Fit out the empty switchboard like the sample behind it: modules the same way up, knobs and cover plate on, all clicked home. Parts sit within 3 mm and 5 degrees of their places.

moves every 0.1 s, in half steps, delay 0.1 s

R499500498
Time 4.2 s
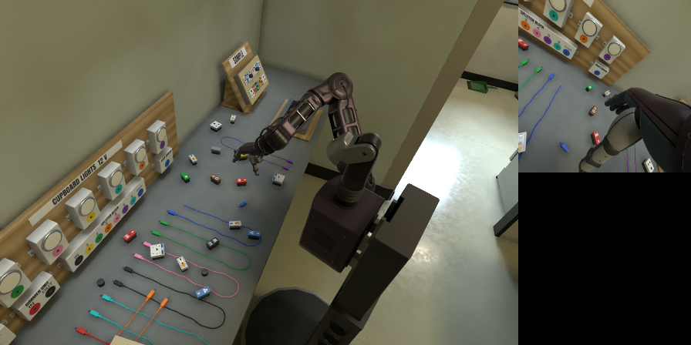C544 R513692463500600500421500562080t513490603i518589604m503590605r489590602l476588586e580626491

hold
Ri501500500r500491501l500498501
Rm501500500r500464495l502480506
Ri502500500m502500500r502446473l505455497
Rr502456456l506448473
Rr502478462l504466460
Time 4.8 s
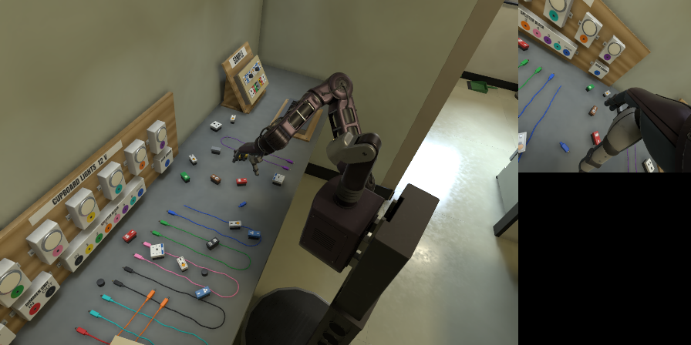C544 R513692463500600500421500562080t513490603i519589604m505590605r491537579l480544584e580626491

hold
Rr500500495l500500487
Rr500501496l500500496
R501494496r500501496l500500498
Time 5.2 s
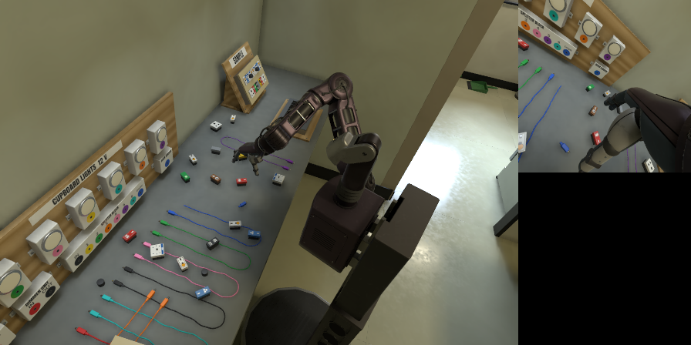C544 R513692463500600500421500562080t513489603i520589604m505590605r491533559l482533552e580626491

R501484496r500500498e500484500
R499468498r500500499e500466500
R499454498e500456500
R499444498e504452499
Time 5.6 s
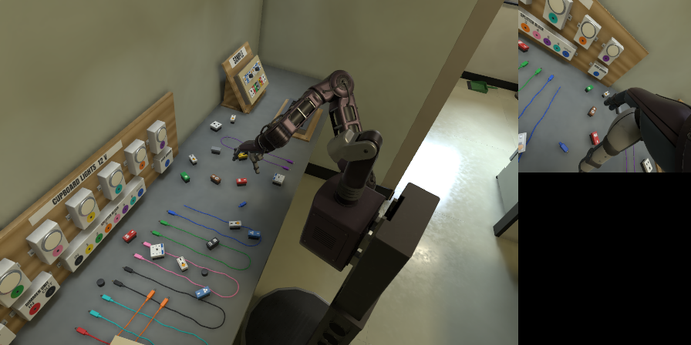C544 R513687463500600500421500562080t513489603i520589604m505590605r491534556l482533550e580620491

R500444498e504452499
R500450498e502454500
R501456496e500456500
R499460498e498458500
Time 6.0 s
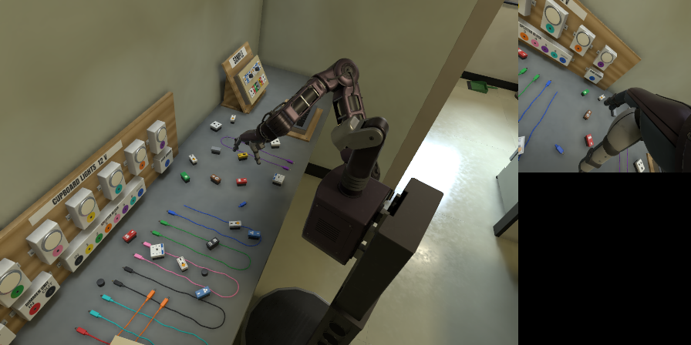C544 R513676463500600500421500562080t513489603i520589604m505590605r491534556l482533550e581610491

R499458498e498458500
R499458498e500458500
R499456498e500458500
R500464498e496460501
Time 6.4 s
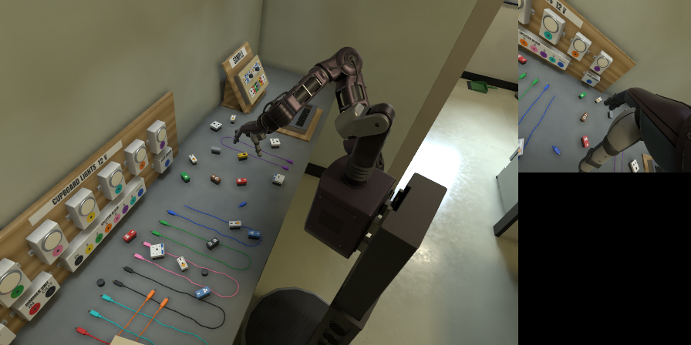C544 R513667463500600500421500562080t513489603i520589604m505590605r491534556l482533550e581601491

R501480496e493470503
hold
hold
hold
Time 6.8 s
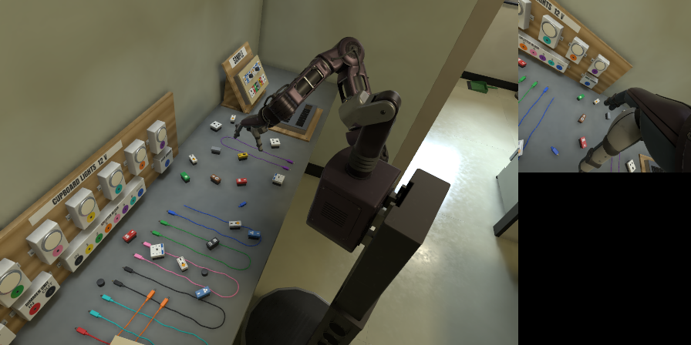C544 R513664463500600500421500562080t513489603i520589604m505590605r491534556l482533550e580598491

hold
R499498498
B501496497
B503487490
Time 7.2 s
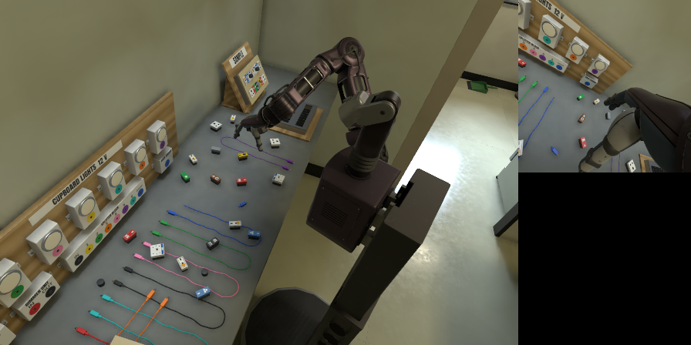C544 R513664463500600500422500562080t513489603i520589604m505590605r491534556l482533550e581598491

B507474481
B510462473
B512453466
B513447462
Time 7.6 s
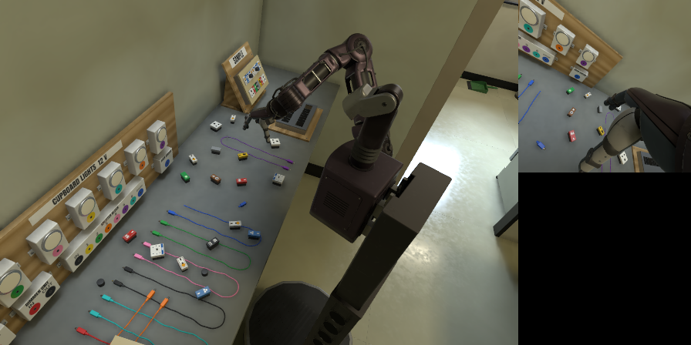C544 R527664487500600500428500569080t513489603i520589604m505590605r491534556l482533550e594598506

B513445460
B512446461
B511453465
B510460470
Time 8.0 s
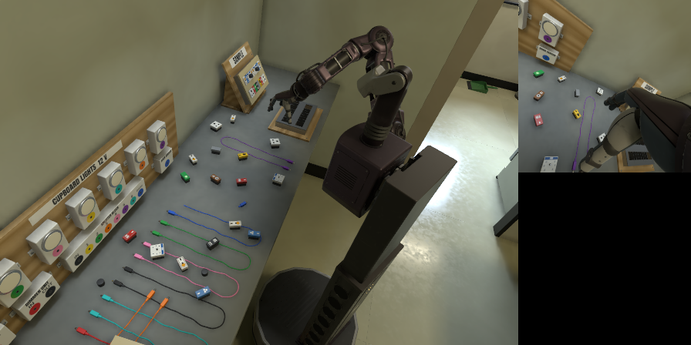C544 R546664511500600499435500576080t513489603i520589604m505590605r491534556l482533550e617598525

B507471479
B504484488
hold
hold
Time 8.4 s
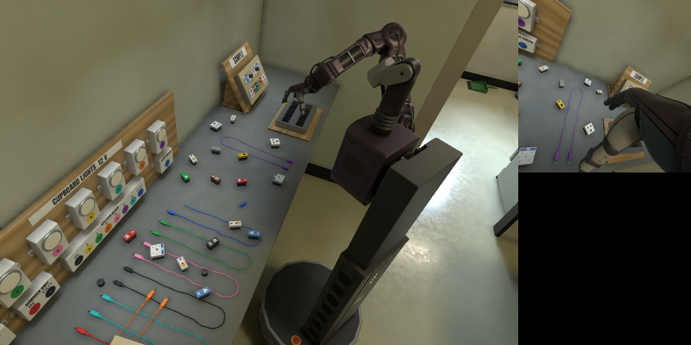C544 R555664521499600500438500579080t513489603i520589604m505590605r491534556l482533550e626597532

hold
hold
hold
hold
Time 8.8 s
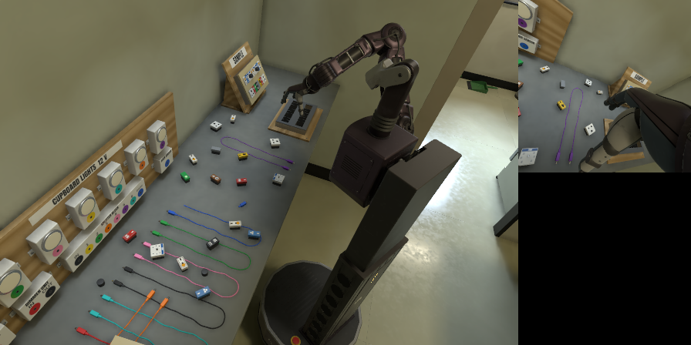C544 R554664520500600500438500578080t513489603i520589604m505590605r491534556l482533550e626598532

hold
hold
hold
hold
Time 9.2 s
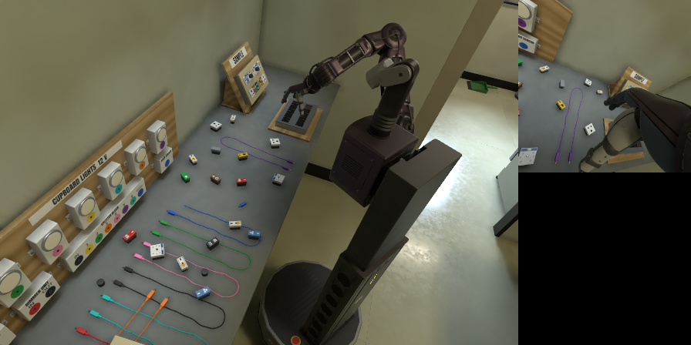C544 R554664520500600500438500578080t513489603i520589604m505590605r491534556l482533550e626598532

R504508517t500504501i500495501m500495500
R509516539t500512501i500485501m500488500
R515530567t500511501m500488500
R521538591t500511500i500494500m500489500
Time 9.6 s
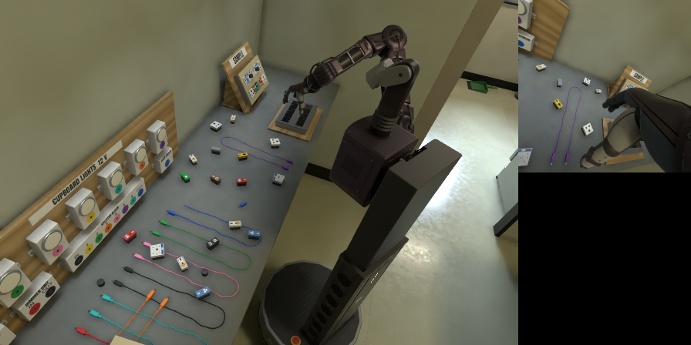C544 R556667528500600500438500578066t513499605i520576606m505580605r491534556l482533550e630602536

R524546605t500512501i500497501m500495500r500500499l501500499
R526546607t500504500i500499500m500497500e551550529
R524546605t500515499i500491499m500493499r500500499e547558528
R523544604t500498499i500499499m500499500r500500501e544568529
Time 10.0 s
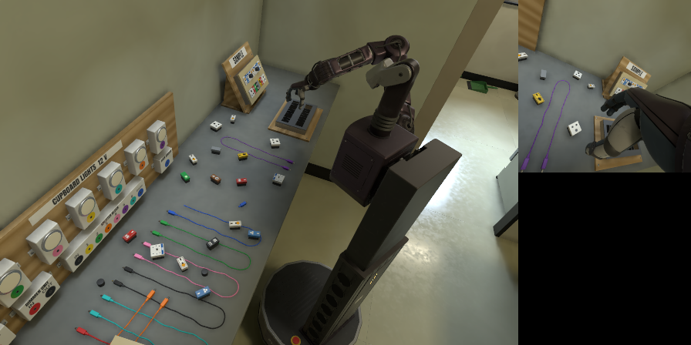C544 R561677550500600499438500578051t513509605i520572606m505573605r491534555l482533550e640614543

R524544605r500500501l500500501
R526544607e534566520
R526546607t500496500e527556515
R524544605
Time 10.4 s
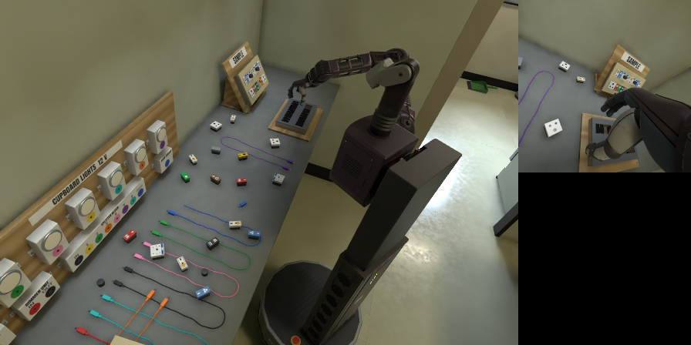C544 R567687575500600499438501578055t513506604i520573605m505574605r492534556l482533550e647627547

R524544605
R524544605502498500500
R524544606
R522542606
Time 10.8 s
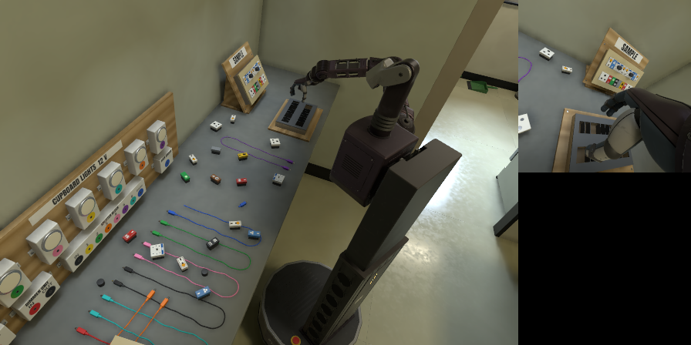C544 R572696595500600499437501578055t513505604i520573605m505574605r492534556l482533550e646635549

R523542604
R520540599
R516532580
R510520554
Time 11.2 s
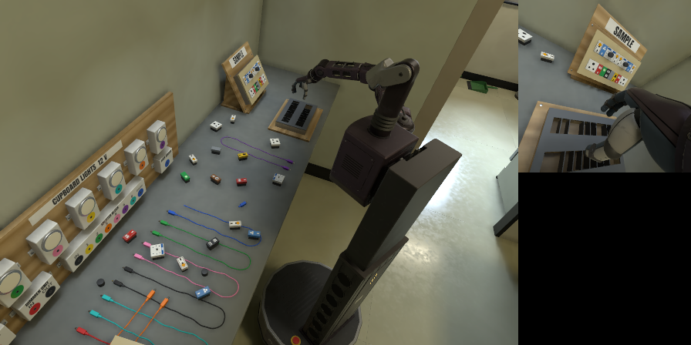C544 R577705615500600499437501578055t513505604i520573605m505574605r492534556l482533550e637645551

R502508525
hold
hold
hold
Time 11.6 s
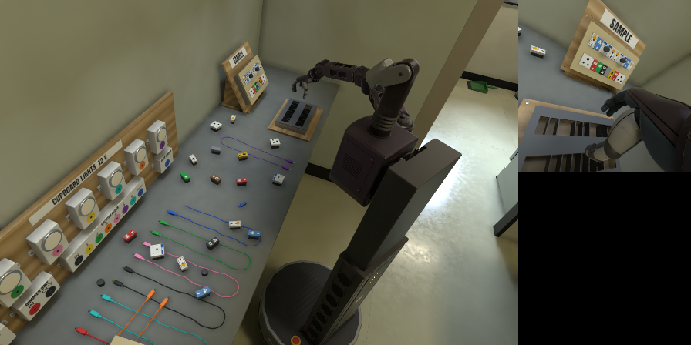C544 R577706619500600500437500578055t513505604i520573605m505574605r492534556l482533550e634647551

hold
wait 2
R497496493
hold
hold
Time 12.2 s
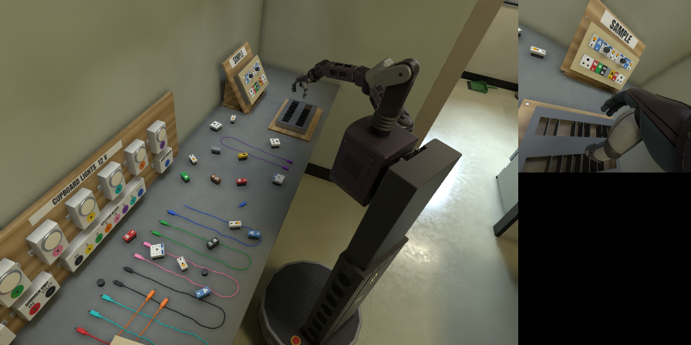C544 R577706619500600500437500578055t513505604i520573605m505574605r492534556l482533550e635647551

hold
R491504479500506500500e504486499
R479514458500512500500e507474497
R466526428500520500500e506476499
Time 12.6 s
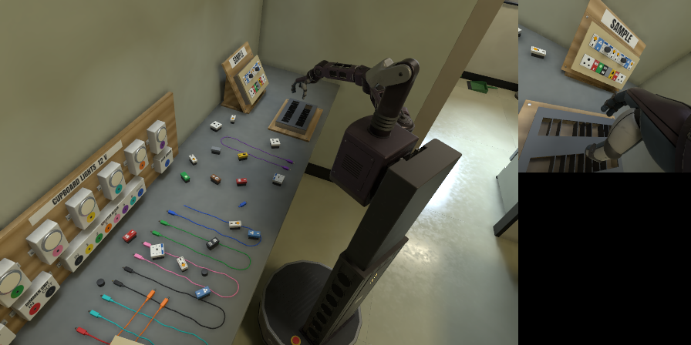C544 R574708613500600500442500581055t513505604i520573605m505574605r492534556l482533550e635644551

R454534407500526500500e500488500
R447538395500530500500
R445540394500530500500
R443542392500532500500
